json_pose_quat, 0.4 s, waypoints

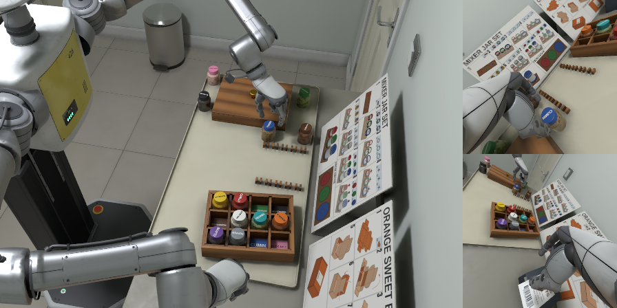R 614 -442 194, -1 0 -100, 57 82 -1, 32, tips 13 17 134, 16 84 135, 7 47 80, -11 44 72. L 653 195 94, 5 -3 -100, -90 44 -6, 35, tips 13 -16 134, 16 -86 136, 7 -47 80, -11 -44 71. Base. Camera 694 -827 1099, -11 64 -76, 99 16 0
{"right": {"position": [0.614, -0.442, 0.194], "rotation": [0.003, -0.300, -0.954, 0.002], "gripper": 0.032, "thumb": [0.013, 0.017, 0.134], "index": [0.016, 0.084, 0.135], "middle": [0.007, 0.047, 0.080], "ring": [-0.011, 0.044, 0.072]}, "left": {"position": [0.653, 0.195, 0.094], "rotation": [0.014, -0.528, 0.849, -0.025], "gripper": 0.035, "thumb": [0.013, -0.016, 0.134], "index": [0.016, -0.086, 0.136], "middle": [0.007, -0.047, 0.080], "ring": [-0.011, -0.044, 0.071]}, "base": [0.000, 0.000, 0.000]}

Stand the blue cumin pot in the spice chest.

{"right": {"position": [0.614, -0.443, 0.194], "gripper": 0.031}, "left": {"position": [0.653, 0.194, 0.088], "rotation": [0.018, -0.527, 0.849, -0.026], "thumb": [0.013, -0.017, 0.134], "index": [0.016, -0.084, 0.136], "ring": [-0.011, -0.043, 0.070]}}
